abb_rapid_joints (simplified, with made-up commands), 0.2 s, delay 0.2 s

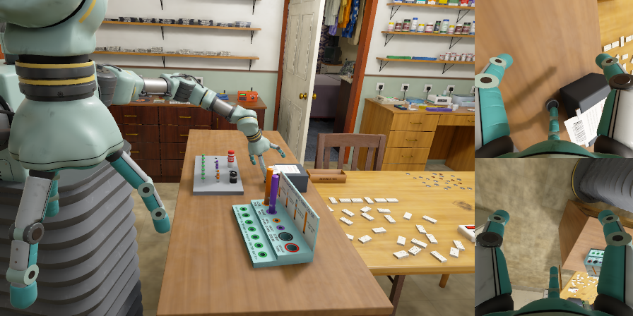R joints -19 125 32 113 -88 103 95, 379 -358 381, 0 0 -100, 0 100 0, 142, tips 0 -82 147, 71 41 147, -71 41 147. L joints 70 72 -95 71 -127 51 30, 518 667 51, 39 31 -87, 77 41 49, 139, tips 0 78 146, 67 -38 146, -67 -39 147. Torso joints 477. Base. Camera 579 -617 592, -14 92 -37, 98 17 4
T_ROB_R: MoveAbsJ [-18.9,125.1,32.2,112.7,-88.2,102.7,95.0], v10, fine, tool0;
T_ROB_R: g_MoveTo 142.1;
T_ROB_R: Set_thumb [0.0,-81.8,146.7];
T_ROB_R: Set_index [70.7,40.8,146.7];
T_ROB_R: Set_middle [-70.7,40.8,146.7];
T_ROB_L: MoveAbsJ [70.5,72.3,-95.4,71.0,-127.3,51.0,30.3], v10, fine, tool0;
T_ROB_L: g_MoveTo 138.7;
T_ROB_L: Set_thumb [0.0,77.7,146.3];
T_ROB_L: Set_index [66.8,-38.5,146.4];
T_ROB_L: Set_middle [-67.1,-38.5,146.5];
Set_torso [476.8];
Set_base [0.0,0.0,0.0];

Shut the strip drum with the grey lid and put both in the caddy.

T_ROB_L: MoveAbsJ [68.9,71.4,-95.3,69.5,-126.7,49.1,30.9], v40, fine, tool0;
T_ROB_L: g_MoveTo 139.1;
T_ROB_L: Set_thumb [0.0,78.1,146.4];
T_ROB_L: Set_index [67.1,-38.7,146.3];
T_ROB_L: Set_middle [-67.4,-38.7,146.4];
Set_base [0.0,-0.1,0.0];
